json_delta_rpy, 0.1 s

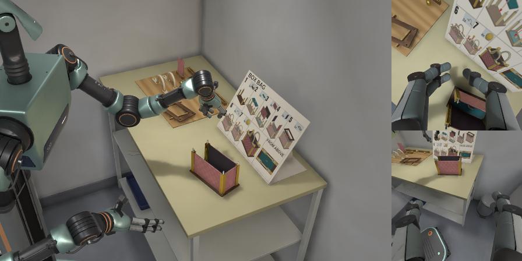R 412 -153 216, 50 71 -50, 82 -58 0, 126, tips 0 -75 146, 12 74 147, -12 74 147. L 610 408 199, 19 41 -89, 93 -37 2, 22, tips 0 20 146, 12 -19 146, -12 -19 146. Base. Camera 644 -1030 1251, -6 78 -62, 100 9 1

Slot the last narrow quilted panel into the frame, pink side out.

{"right": {"position": {"x": -0.2, "y": -0.4, "z": 0.0}}, "base": {"forward": 1.2, "left": 0.3, "turn_left": 0.2}}
